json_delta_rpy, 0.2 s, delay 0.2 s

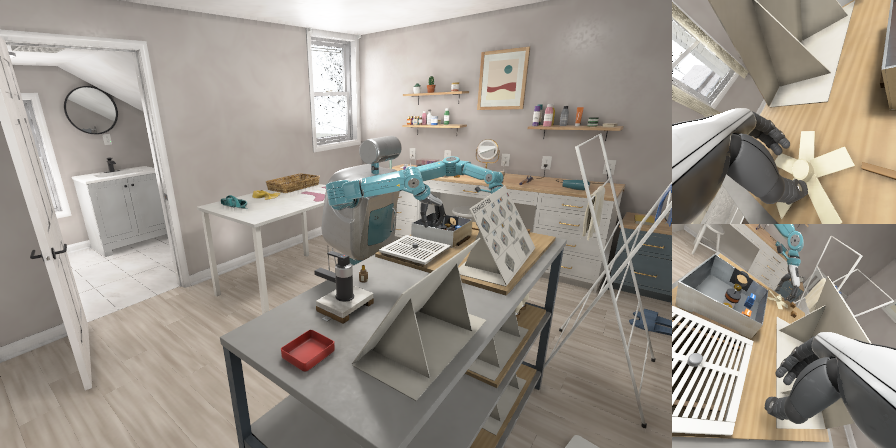R 555 -209 191, 0 0 -100, 39 92 0, 29, tips 14 24 124, 21 69 125, 4 68 125. L 632 325 72, 0 0 -100, -83 56 0, 50, tips 15 -15 124, 21 -79 125, 4 -80 125. Base. Camera 1250 -1461 665, -66 68 -32, 73 69 -4

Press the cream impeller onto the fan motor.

{"right": {"position": {"x": 0.0, "y": -0.4, "z": 0.0}, "grip": 0.31}, "left": {"position": {"x": 0.0, "y": -1.1, "z": -11.4}, "grip": 0.41, "thumb": {"thumb_x": 0.0, "thumb_y": -2.0, "thumb_z": 0.0}, "index": {"index_x": 0.0, "index_y": 2.0, "index_z": 0.0}, "middle": {"middle_x": 0.0, "middle_y": 2.0, "middle_z": 0.0}}}
